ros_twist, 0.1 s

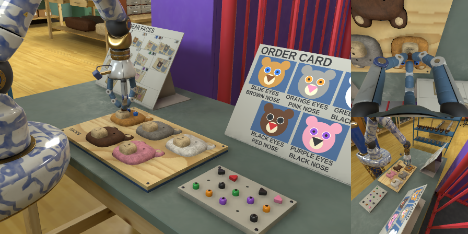R 486 112 77, 1 -1 -100, 48 88 0, 11, tips 0 -13 147, 13 7 146, -12 7 147. Base. Camera -158 -793 488, 64 66 -38, 72 -69 0

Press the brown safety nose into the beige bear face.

twist: {linear: {x: -0.003, y: -0.004, z: -0.025}, angular: {x: 0.00, y: 0.00, z: 0.00}}
gripper: {position: 0.002}
thumb: {thumb_x: 0.000, thumb_y: 0.012, thumb_z: 0.000}
index: {index_x: -0.010, index_y: -0.005, index_z: 0.000}
middle: {middle_x: 0.012, middle_y: -0.009, middle_z: 0.000}
cmd_vel: {linear: {x: 0.000, y: 0.000}, angular: {z: 0.00}}
